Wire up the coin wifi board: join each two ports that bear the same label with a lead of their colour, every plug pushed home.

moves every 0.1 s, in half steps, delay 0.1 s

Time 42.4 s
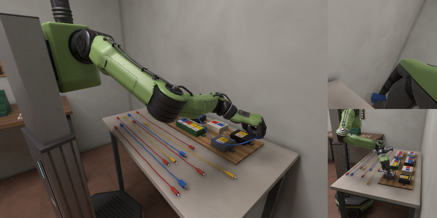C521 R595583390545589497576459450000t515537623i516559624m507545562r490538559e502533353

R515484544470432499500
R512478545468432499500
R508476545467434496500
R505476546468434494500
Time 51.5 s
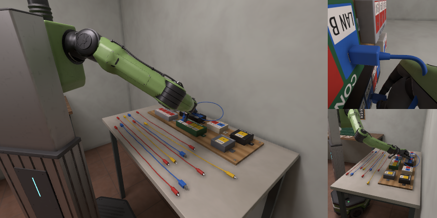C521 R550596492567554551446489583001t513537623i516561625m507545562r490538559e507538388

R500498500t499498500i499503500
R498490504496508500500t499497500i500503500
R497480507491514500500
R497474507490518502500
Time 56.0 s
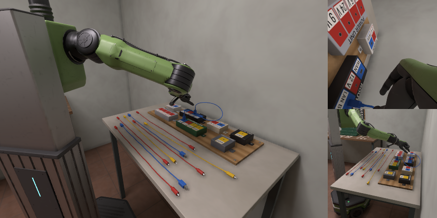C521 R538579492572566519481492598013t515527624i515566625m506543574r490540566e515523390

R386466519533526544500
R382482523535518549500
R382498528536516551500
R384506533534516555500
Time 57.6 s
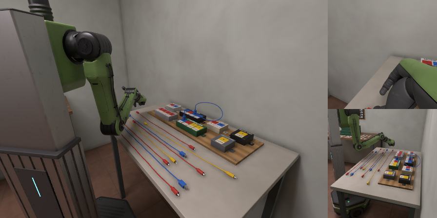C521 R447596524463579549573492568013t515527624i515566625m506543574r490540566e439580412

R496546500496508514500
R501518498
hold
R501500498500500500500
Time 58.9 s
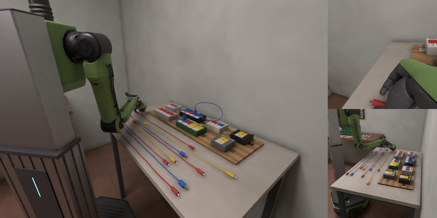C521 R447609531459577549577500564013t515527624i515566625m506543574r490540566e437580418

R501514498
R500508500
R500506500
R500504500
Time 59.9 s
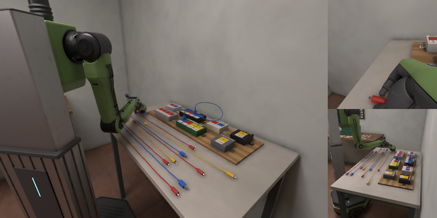C521 R447611531459576549577500564009t516529625i515563625m506543574r490540566e437580418

Rt499505500i500495500
Rt499505500i501495500
Rt499506500i501495500
Rt499503499i501498499
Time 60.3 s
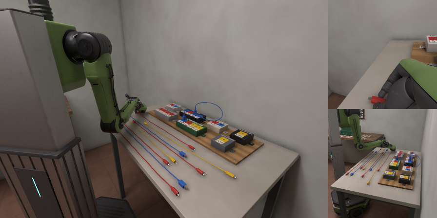C521 R447611531459576549577500564003t516533625i516559626m506543574r490540566e437580418

Rt499510497i501492497m500500498r500501499
Rt500516494i502486494m500500497r500500497
Rt500519493i502483493
Ri503483494m500500497r500500497
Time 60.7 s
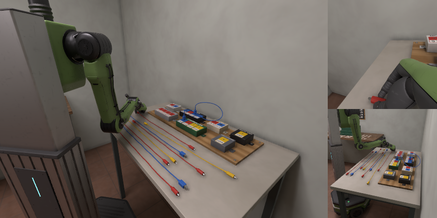C521 R447611531459576549577500564001t517535624i516557625m506544572r490540564e437580418

Rm500500497r500500497
Rm500500497
Ri503483493m500500497r500500497
hold
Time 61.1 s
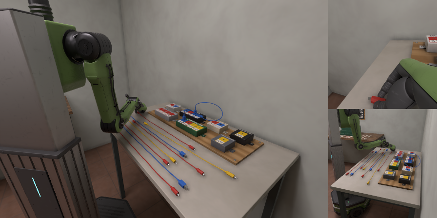C521 R447611531459576549577500564001t517535624i516557626m506544569r490540561e437580418

Rm500500497r500501497
hold
Rm500500497r500501498
hold
Rm500501497r500501498
Rr500498500
hold
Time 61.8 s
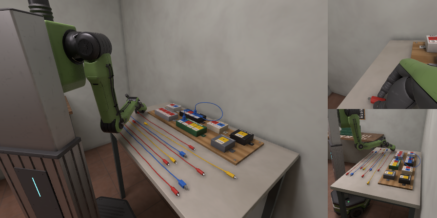C521 R447611531459576549577500564001t517534624i517557625m506544564r490542556e437580418

hold
Rr500498501
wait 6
R500492500
R500480500499498497500
R501452498501494492500
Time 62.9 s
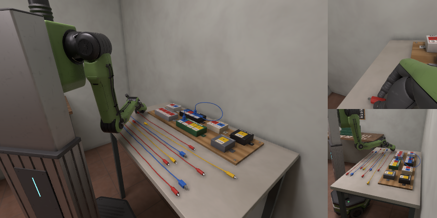C521 R447611531459577549577500564001t516535624i517557625m506545563r490538558e437580418

R504424495501488483500
R518404489500484471500
R539398482499482462500
R564410476496482456500
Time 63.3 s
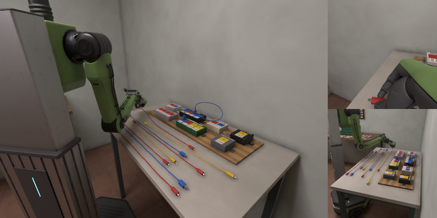C521 R450594529467582546569488571001t515535624i517557625m506545563r490538558e441580419

R580426473491486452500
R594446472488488449500
R602460474486488448500
R606472474486490450500
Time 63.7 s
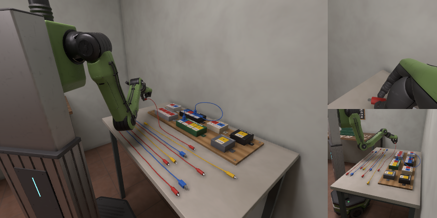C521 R469580523494592538554471579001t515535624i517557625m506545563r490538558e459577419

R610478475483492451500
R611486473480494452500
R612488472479494453500
R612492472479494453500
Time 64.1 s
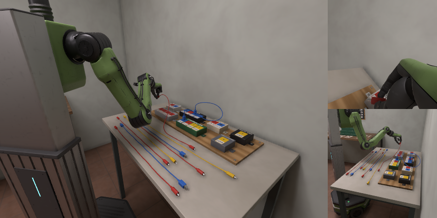C521 R490577518522593528539465585001t515535624i517557625m506545563r490538558e473571416

R613492470479492455500
R611494469476492456500
R611496469473492457500
R613504470473492459500
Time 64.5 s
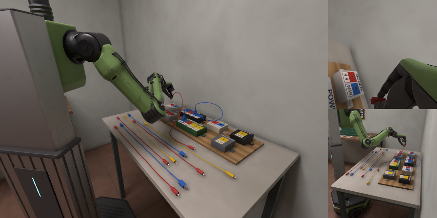C521 R518575510554583514521471593001t515535624i517557625m506545563r490538558e492559409

R609516473471490463500
R593542474468486468500
R572564478470482473500
R542570486477484483500
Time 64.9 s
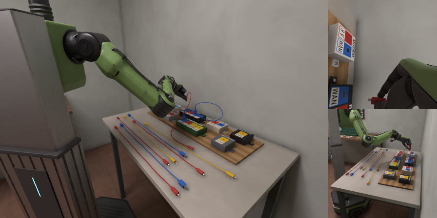C521 R538579505571570504509486599001t515535624i517557625m506545563r490538558e498554406

R514562493484486493500
R499538497
R498514499
R500502500500500500500
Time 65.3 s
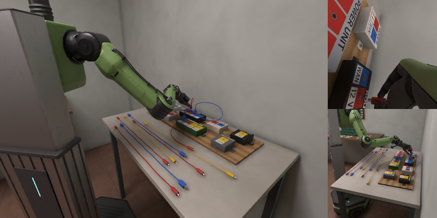C521 R543591503577564502499498600001t515535624i517557625m506545563r490538558e495556405

hold
R497498501
R497498501
hold
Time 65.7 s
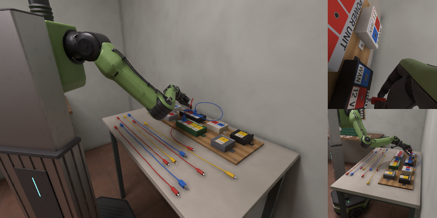C521 R543591503577564502498498600001t515535624i517557625m506545563r490538558e495556405

hold
R499502497504494500500
R500506496509488500500
R498510495509488500500
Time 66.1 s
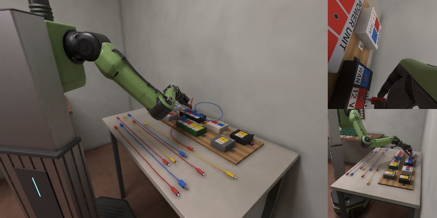C521 R543591503577564504497497600001t515535624i517557625m506545563r490538558e496556405

R497510497506490501500
R496506498
R498504499
hold
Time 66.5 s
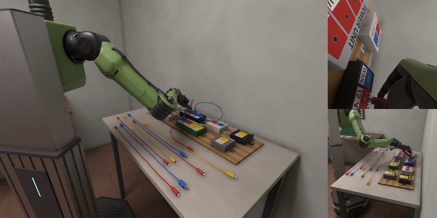C521 R543593502576564513490492599001t515535624i517557625m506545563r490538558e497555401

hold
R498502499501496498500
R498506499501494498500
R498508499
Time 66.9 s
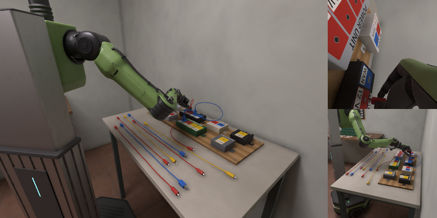C521 R543594502576563514488492599001t515535624i517557625m506545563r490538558e497555400

R500508500500498500500
R500506500
R500506500
R499508497500498500500
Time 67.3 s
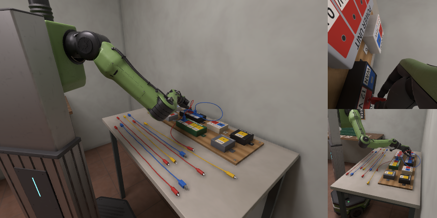C521 R543595502576563515487492599001t515535624i517557625m506545563r490538558e496555400

R502512496
R503514493500498500500
R503516493
R503516493
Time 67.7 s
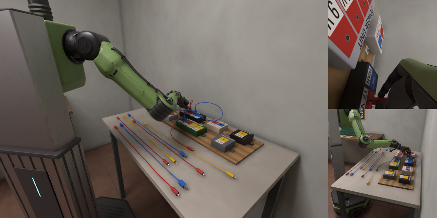C521 R542596502576563517485491598000t513536624i517558626m506545563r490538558e496555399

hold
hold
hold
hold
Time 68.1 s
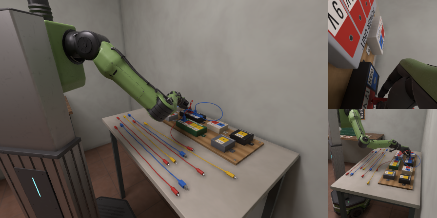C521 R542597502576563518484491598000t512536624i517558625m506545563r490538558e496555399

R501504498498500499500t502508498i501491497
R499498502t500499500i500499500
R499498502500500500500t500499500i500502500
R500496500t500498500i500503500
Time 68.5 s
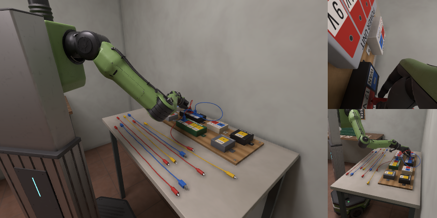C521 R542597502576563517484492598001t512535624i516558626m506545563r490538558e496555399

R501488503496506498500t500497500i500504500
R501480507490512498500t501494500i499507500m500500502r500500502
R500476509490514498500t502495500m500497504r500501505
R499476506489514500500t503496500m500499507r500502506
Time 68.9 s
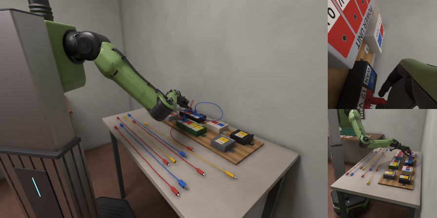C521 R543594502577563512489495599007t512532624i516563626m506545563r490538558e496556401

R501484503i499501500m500500504r500501505
R500492500m500500503r500501503
Rm500500502r500501502
hold
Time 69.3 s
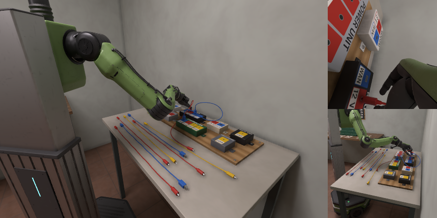C521 R543591503578563504495499600012t515528624i515567626m507543569r490539565e495556405

Rt500503501i500494500m500501505
R504502502t500504501
R506504501500502500500i501493499
R504504500t500506500i501493500
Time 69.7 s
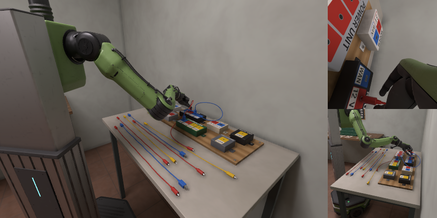C521 R543591503578562504495499600009t515530625i515563626m507544573r490540566e495556405

Rt500506500i501494500
R500500500t500506499i500495500
Rt501506499i501494499
hold
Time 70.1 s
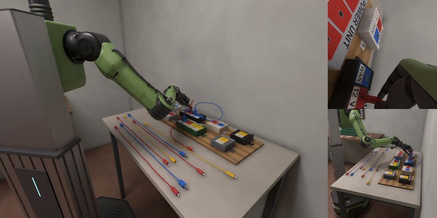C521 R544592503578563504496499600000t515535625i516556626m507544574r490540566e495556405

Rt501508498i502491497m500500497r500500498
Rt501508497r500500497
Rt500510497i501490497m500500497
Rt501509497m500500497r500500497
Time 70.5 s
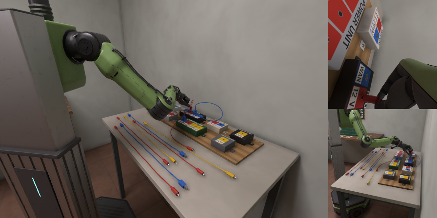C521 R544592503578563504496499600000t515537624i517555626m507544571r490540563e495556405

R499502497m500500497r500500497
R500506496498498499500m500500497
R501508494m500500497r500501497
R501512494t501511497i502489496m500500497
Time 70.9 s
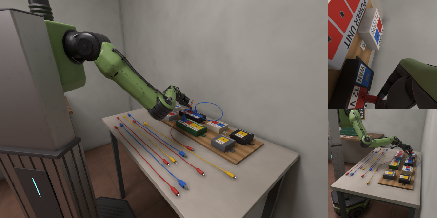C521 R543592502578562505494500600000t515537624i516555626m507544568r490541560e495556405

R502514495499500502500t501513496i502487495m500500497r500501497
R504516495499500502500t502514495i503485494m500500497
R504514495t502515494i503483493m500500497r500501498
Rt502517494i503481493m500501498
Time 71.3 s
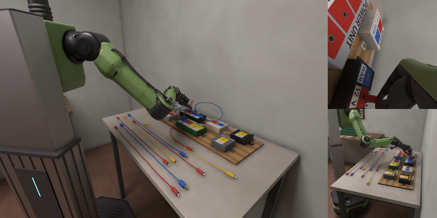C521 R543592502578562506494499600000t515538624i516555626m507544564r490542557e496556404

Rt502517494i503480492r500501499
R504514495r500501499
R505518494t502517494
R507528485t501513496i495485494
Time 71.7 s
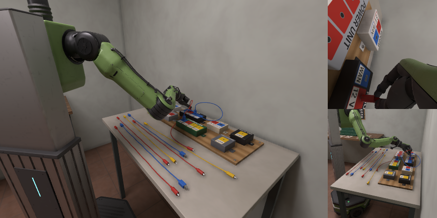C521 R543591503578562507493498600000t515538624i526553626m507545563r490543556e496556404

R510532483495500502500t501509497i491494497m500500501r500499501
R513534482t502511497m500499503r500499503
Rt504512496i498491496
Rt503512497i501488496
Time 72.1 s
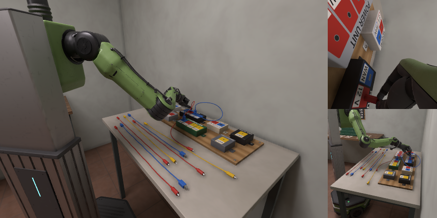C521 R543593502578562507492498600000t513539624i516555626m507544565r490542557e496556403

Rt502507498i501490497m500500501
Rm500500502r500499501
R510520493t502506498r500499502
R505508498497502501500t502501499i501494498m500500502r500499503
R503498503t502493500i500503499m500500505r500499505
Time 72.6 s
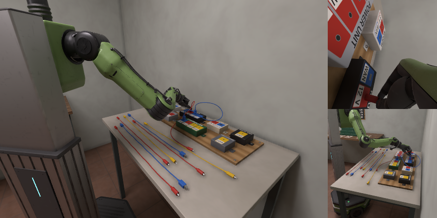C521 R543593502578562507492498600000t513540624i516556626m507544567r490541559e496556403

R504494506500502500500t501488500i499510499m500500506r500499505
R504494506t500488500i499512499r500499504
R497488503
R490482502i500504500
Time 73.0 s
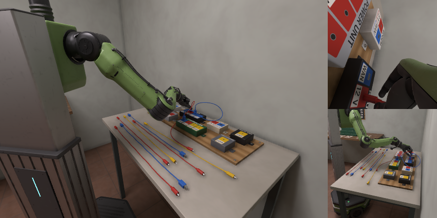C521 R544592502578562506493499600010t515529624i515565625m507544573r490540565e496556404

R484474501
R482472501500502500500i500499500
R489480500
hold
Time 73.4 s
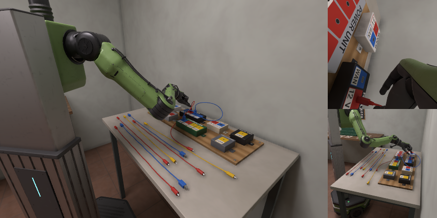C521 R541588503578562506494498600014t515527624i515567625m507544574r490540566e496555403

hold
hold
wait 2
R500492500e500494500
R500482500e500482500
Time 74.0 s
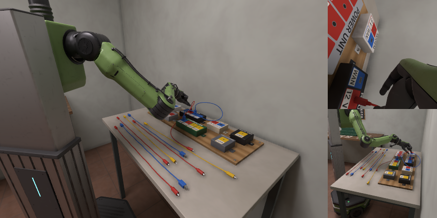C521 R540586503578562506494498600013t515527624i515566625m507544574r490540566e497554403

R500468500e500468500
R500458500e500458500
R500446500e502452501
R500442500e504450500
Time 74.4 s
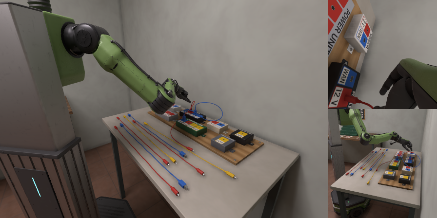C521 R540578503578562506494498600013t515527624i515566625m507544574r490540566e497546403

R500444500e503452499
R500450500e502454501
R500454500e500454500
R500452500e500454500
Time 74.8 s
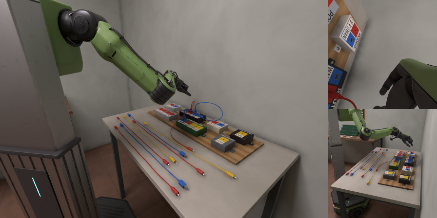C521 R540567503579561506494498600013t515527624i515566625m507544574r490540566e497536403

R500454500e500456500
R501454498e500454500
R501454498e500454500
R500452500e500454500
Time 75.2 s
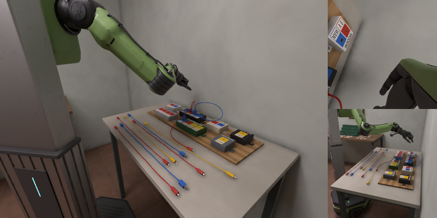C521 R540558502579562505495498600013t515527624i515566625m507544574r490540566e497528403

R500452500e499456502
R500456500e499456502
R500466500e495460502
R500480500e497474503
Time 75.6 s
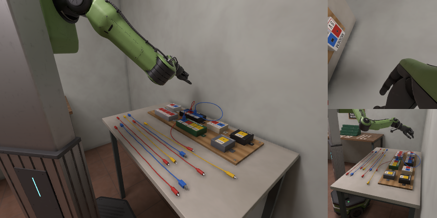C521 R540548502578562505494498600013t515527624i515566625m507544574r490540566e497516403

hold
hold
R489518482479498493500
R477538463458494485500
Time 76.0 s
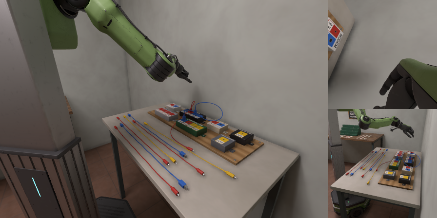C521 R540548501579561503494504600013t515527624i515566625m507544574r490540566e496516403

R470550449444488483500
R470552440435486484500
R471552434431484488500
R473550435429482492500
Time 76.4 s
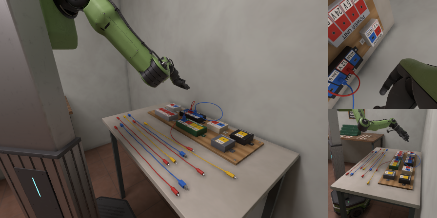C521 R534559488586549486487548587013t515527624i515566625m507544574r490540566e489521403

R473546433429480496500
R476540432430478499500
R479536431430478503500
R482534428431476506500
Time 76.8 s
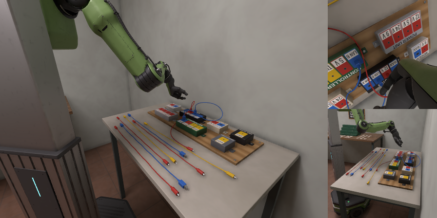C521 R529567473590538478476584549013t515527624i515566625m507544574r490540566e484526404

R486534425431476511500
R487532422432476513500
R491530419433476516500
R492530417434476520500
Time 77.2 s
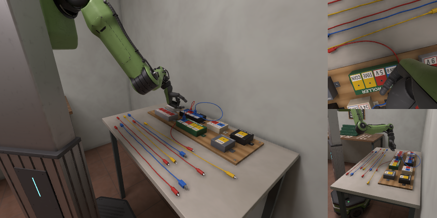C521 R527573459591535477465594505013t515527624i515566625m507544574r490540566e481527403

R494532416435478523500
R498532413435478527500
R500532412436480530500
R502534413439480534500
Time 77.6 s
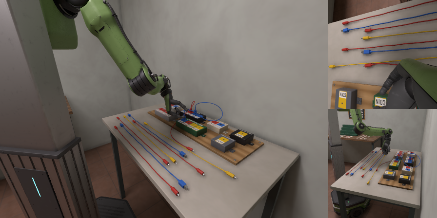C521 R526581438588540473452572450013t515527624i515566625m507544574r490540566e479528400

R505540417442480540500
R505546421447480544500
R506556434453480551500
R506564448460482554500
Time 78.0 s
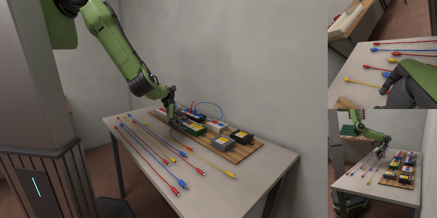C521 R527592421577555467445529422013t515527624i515566625m507544574r490540566e478529401

R506566472472482553500
R505562489483484547500
R500538500493490530500
R499514502
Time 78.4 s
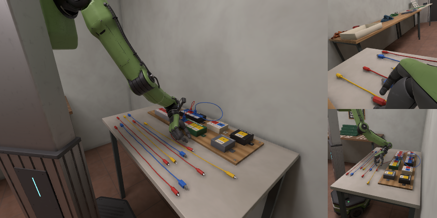C521 R528604417560571464449501414013t515527624i515566625m507544574r490540566e477530408

R499502502
hold
R501500498
R501506487501498498500
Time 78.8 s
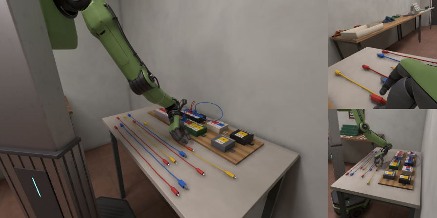C521 R527604417559572465449500414013t515527624i515566625m507544574r490540566e477530410

R503510475
R505514469499498497500
R506518472
R503520484502500501500
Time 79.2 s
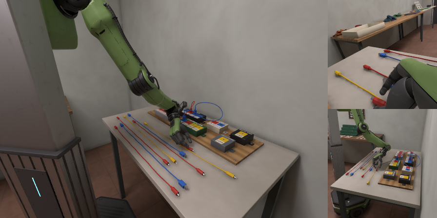C521 R528607411561572466451500413013t515527624i515566625m507544574r490540566e477530408

R500520496501500503500
R499516502501500503500
R499512502501502503500
R499508502
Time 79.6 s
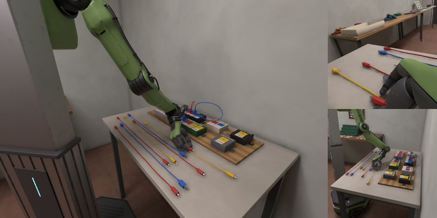C521 R528611410559573466450500413013t515527624i515566625m507544574r490540566e477530409

R500506500
hold
Rt500507499i501493499m500499499r500500499
Rt500513497i501487497m500500497r500500497
